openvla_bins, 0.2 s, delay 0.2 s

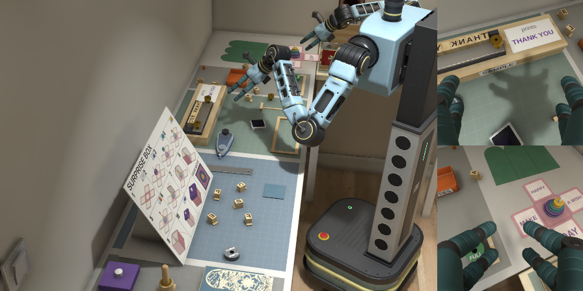R 388 -447 2501, -56 38 74, 57 -47 67, 30, tips 19 -23 131, 19 23 131, -19 23 131, -19 -23 131. L 89 -222 2172, -55 45 71, 50 -50 71, 112, tips 19 66 131, 19 -66 131, -19 -66 131, -19 66 131. Base. Camera 1208, 0 -82 -57

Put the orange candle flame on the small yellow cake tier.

128 128 127 128 128 128 68 128 128 128 128 128 128 128 128 128 128 128 128 128 128 127 128 128 128 255 128 128 128 128 128 128 128 128 128 128 128 128 138 126 138
